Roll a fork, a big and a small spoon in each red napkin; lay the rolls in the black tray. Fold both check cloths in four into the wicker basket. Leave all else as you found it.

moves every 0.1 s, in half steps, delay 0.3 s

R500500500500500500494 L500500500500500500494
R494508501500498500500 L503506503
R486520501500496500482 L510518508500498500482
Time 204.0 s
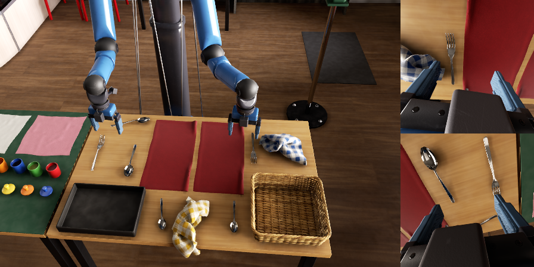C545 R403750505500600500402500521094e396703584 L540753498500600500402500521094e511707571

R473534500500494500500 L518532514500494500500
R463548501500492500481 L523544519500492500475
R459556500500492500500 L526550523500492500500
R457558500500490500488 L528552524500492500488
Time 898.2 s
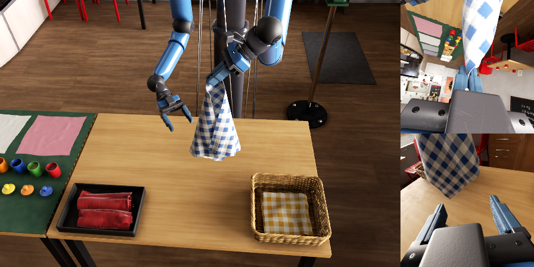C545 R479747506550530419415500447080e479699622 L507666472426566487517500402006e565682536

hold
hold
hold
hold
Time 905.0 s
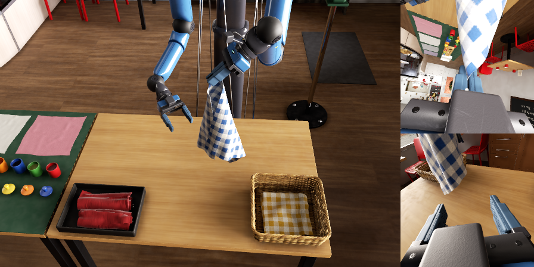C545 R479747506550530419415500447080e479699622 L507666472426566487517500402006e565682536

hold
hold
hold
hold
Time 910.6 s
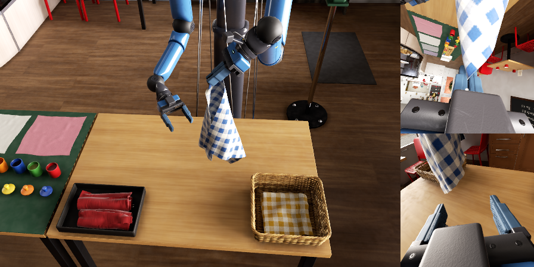C545 R479747506550530419415500447080e479699622 L507666472426566487517500402006e565682536

hold
hold
hold
hold
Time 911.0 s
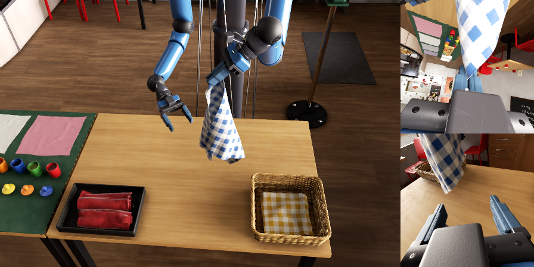C545 R479747506550530419415500447080e479699622 L507666472426566487517500402006e565682536

hold
hold
hold
hold
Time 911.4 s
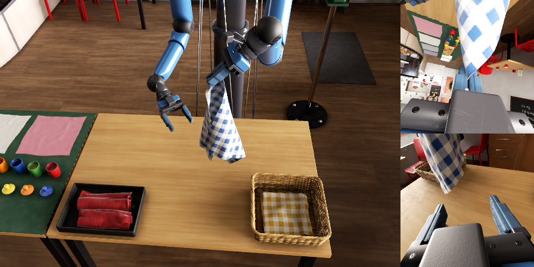C545 R479747506550530419415500447080e479699622 L507666472426566487517500402006e565682536

hold
hold
hold
hold
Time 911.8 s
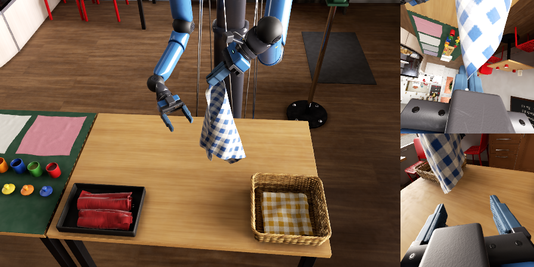C545 R479747506550530419415500447080e479699622 L507666472426566487517500402006e565682536

hold
hold
hold
hold
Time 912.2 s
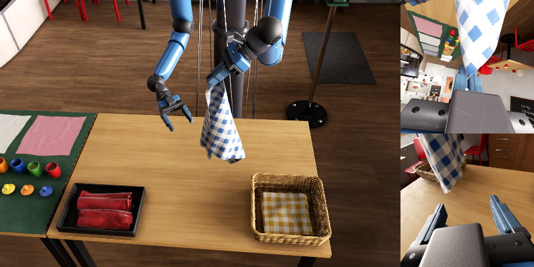C545 R479747506550530419415500447080e479699622 L507666472426566487517500402006e565682536

hold
hold
L502500500500500500490
hold
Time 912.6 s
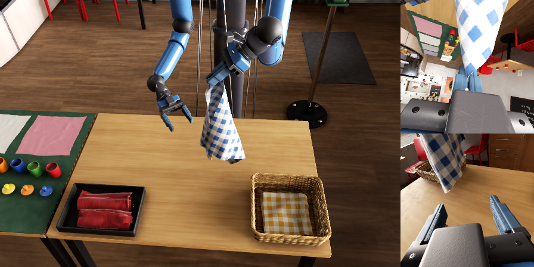C545 R479747506550530419415500447080e479699622 L507666472426566487517500402006e565682536

hold
hold
hold
hold
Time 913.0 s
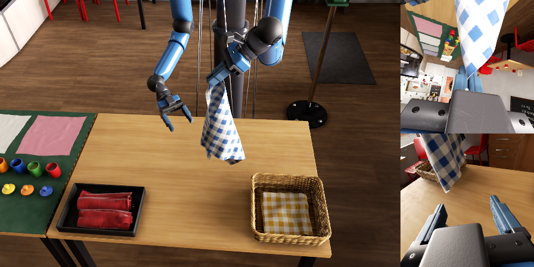C545 R479747506550530419415500447080e479699622 L507666472426566487517500402006e565682536

hold
hold
hold
hold
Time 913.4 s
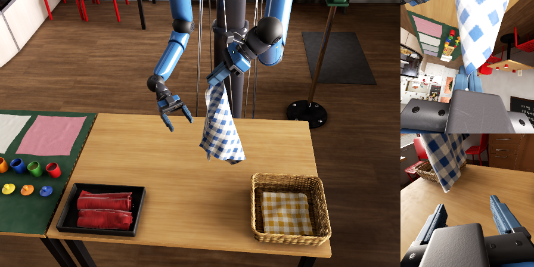C545 R479747506550530419415500447080e479699622 L507666472426566487517500402006e565682536

hold
hold
hold
hold
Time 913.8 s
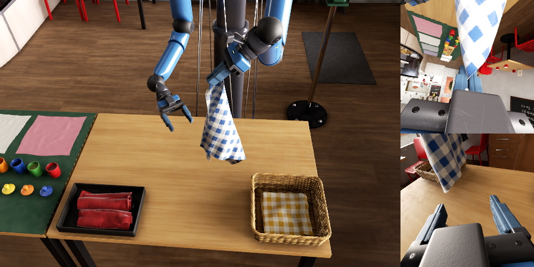C545 R479747506550530419415500447080e479699622 L507666472426566487517500402006e565682536

hold
hold
hold
hold
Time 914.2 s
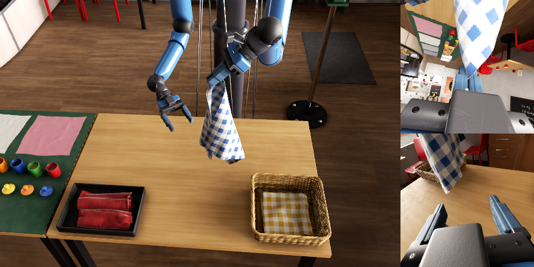C545 R479747506550530419415500447080e479699622 L507666472426566487517500402006e565682536

hold
hold
hold
hold
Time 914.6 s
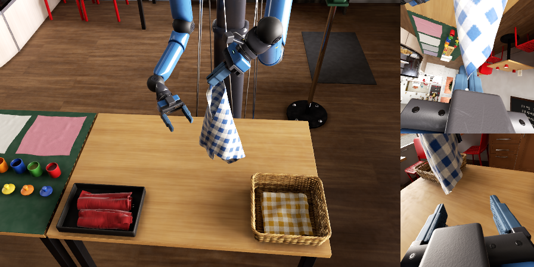C545 R479747506550530419415500447080e479699622 L507666472426566487517500402006e565682536

hold
hold
hold
hold
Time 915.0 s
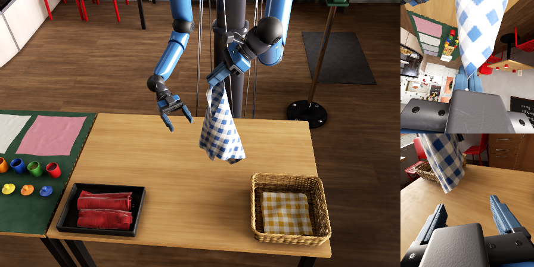C545 R479747506550530419415500447080e479699622 L507666472426566487517500402006e565682536

hold
hold
hold
hold
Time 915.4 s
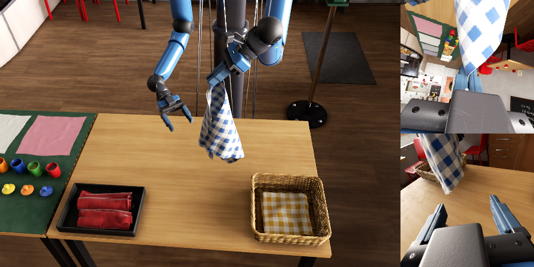C545 R479747506550530419415500447080e479699622 L507666472426566487517500402006e565682536

hold
hold
hold
hold
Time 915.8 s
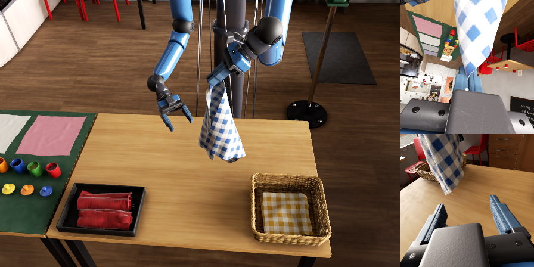C545 R479747506550530419415500447080e479699622 L507666472426566487517500402006e565682536

hold
hold
hold
hold
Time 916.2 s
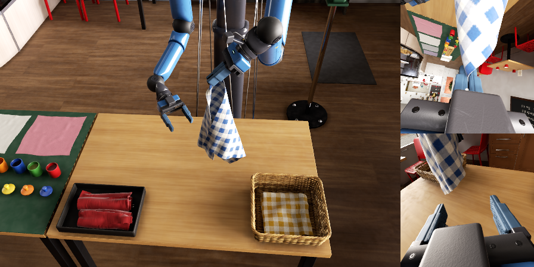C545 R479747506550530419415500447080e479699622 L507666472426566487517500402006e565682536

hold
hold
hold
hold
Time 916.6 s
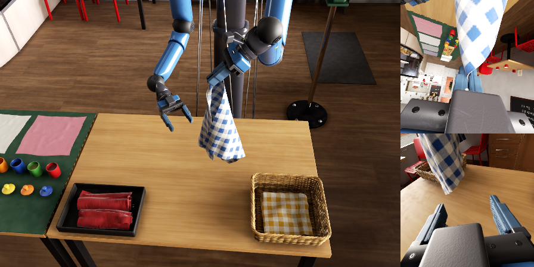C545 R479747506550530419415500447080e479699622 L507666472426566487517500402006e565682536

hold
hold
hold
hold
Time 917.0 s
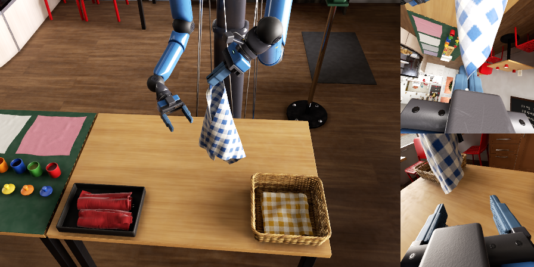C545 R479747506550530419415500447080e479699622 L507666472426566487517500402006e565682536

hold
hold
hold
hold
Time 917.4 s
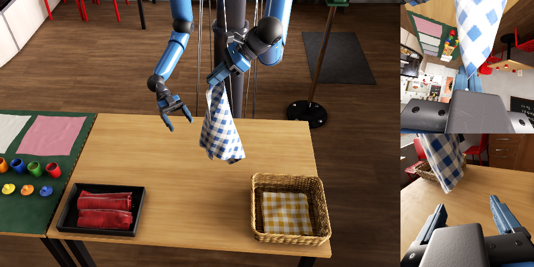C545 R479747506550530419415500447080e479699622 L507666472426566487517500402006e565682536

hold
hold
hold
hold
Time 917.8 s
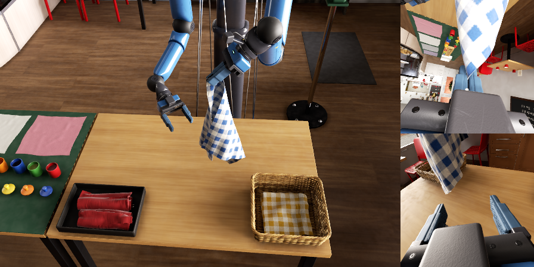C545 R479747506550530419415500447080e479699622 L507666472426566487517500402006e565682536

hold
hold
hold
hold
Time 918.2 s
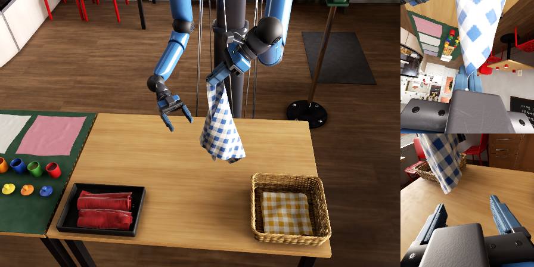C545 R479747506550530419415500447080e479699622 L507666472426566487517500402006e565682536

hold
hold
hold
hold
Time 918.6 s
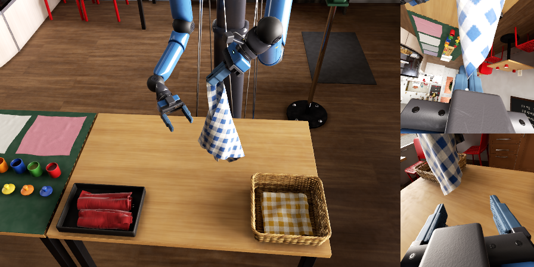C545 R479747506550530419415500447080e479699622 L507666472426566487517500402006e565682536

hold
hold
hold
hold
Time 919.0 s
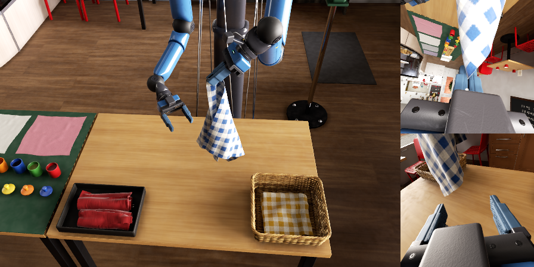C545 R479747506550530419415500447080e479699622 L507666472426566487517500402006e565682536

hold
hold
hold
hold
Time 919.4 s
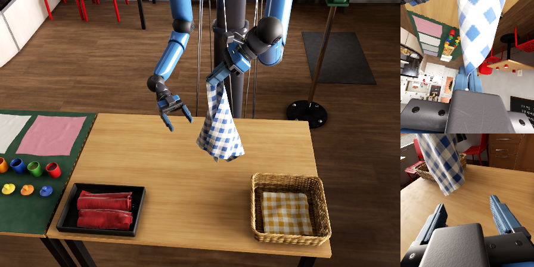C545 R479747506550530419415500447080e479699622 L507666472426566487517500402006e565682536

hold
hold
hold
hold
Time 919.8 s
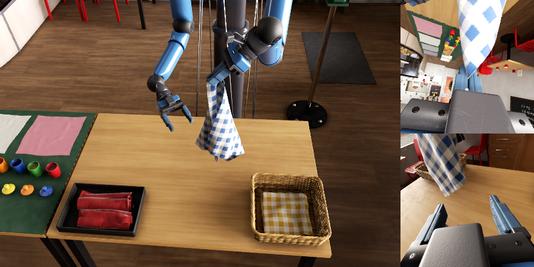C545 R479747506550530419415500447080e479699622 L507666472426566487517500402006e565682536

hold
hold
hold
hold
